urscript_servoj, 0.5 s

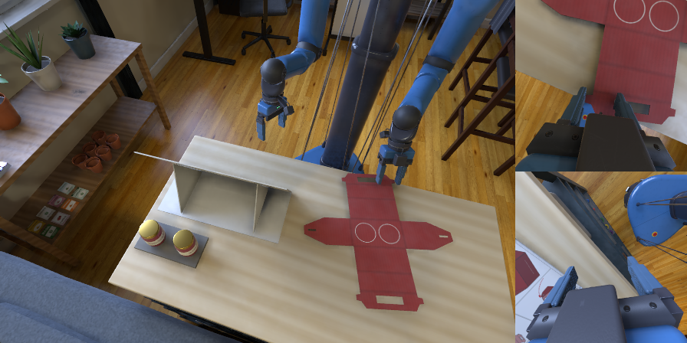R joints 1 -8 123 4 -108 108, 399 -207 101, 13 7 -99, -94 31 -10, 94. L joints -8 -24 120 -13 -74 34, 368 225 30, 39 17 -91, 42 -91 1, 54. Torso joints 802. Base. Camera 1032 84 847, -49 -28 -82, -47 88 -2
servoj([0.0224, -0.1383, 2.1454, 0.0745, -1.8770, 1.8910]) # right
rq_move(0) # right
servoj([-0.1393, -0.4264, 2.0893, -0.2334, -1.2920, 0.5972]) # left
rq_move(109) # left
set_torso([0.802])
set_base([0.000, 0.000, 0.0000])

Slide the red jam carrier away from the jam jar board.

servoj([-0.1963, -0.6540, 2.1816, -0.2668, -1.1754, 0.6918]) # left
rq_move(118) # left
